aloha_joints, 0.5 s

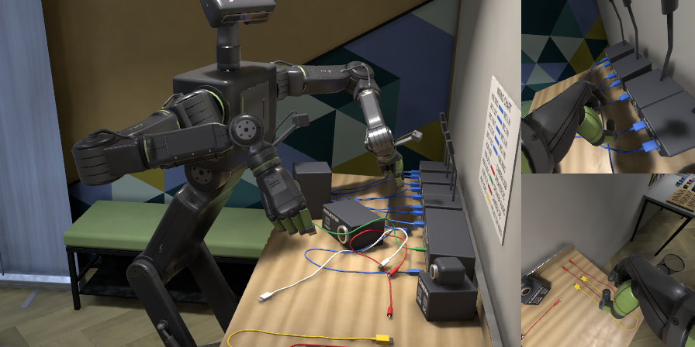R joints 119 95 -108 125 -109 73 -82, 424 -392 289, 28 46 -84, 60 -77 -22, 8, tips 18 31 106, 18 64 108, 6 44 74, -10 40 66, -21 39 60. L joints 87 58 -115 115 -128 100 -5, 420 382 103, 31 10 -95, 26 -96 -2, 20, tips 17 -23 106, 17 -71 108, 6 -43 74, -10 -41 66, -21 -39 60. Torso joints 464. Base. Camera 823 -1386 794, -43 84 -35, 89 45 0
[1.523, 1.016, -2.007, 2.008, -2.238, 1.752, -0.093, 0.20, 0.017, -0.023, 0.106, 0.017, -0.071, 0.108, 0.006, -0.043, 0.074, -0.010, -0.041, 0.066, -0.021, -0.039, 0.060, 2.079, 1.656, -1.877, 2.175, -1.898, 1.266, -1.439, 0.08, 0.018, 0.031, 0.106, 0.018, 0.064, 0.108, 0.006, 0.044, 0.074, -0.010, 0.040, 0.066, -0.021, 0.039, 0.060, 0.464, 0.000, 0.000, 0.000]

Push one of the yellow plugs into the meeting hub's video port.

[1.506, 0.945, -1.984, 1.994, -2.202, 1.789, -0.043, 0.20, 0.017, -0.023, 0.107, 0.017, -0.071, 0.108, 0.006, -0.043, 0.074, -0.010, -0.041, 0.066, -0.021, -0.039, 0.060, 2.080, 1.658, -1.876, 2.176, -1.898, 1.266, -1.440, 0.08, 0.018, 0.031, 0.106, 0.018, 0.063, 0.108, 0.006, 0.044, 0.074, -0.010, 0.040, 0.066, -0.021, 0.039, 0.059, 0.464, 0.000, 0.000, 0.000]
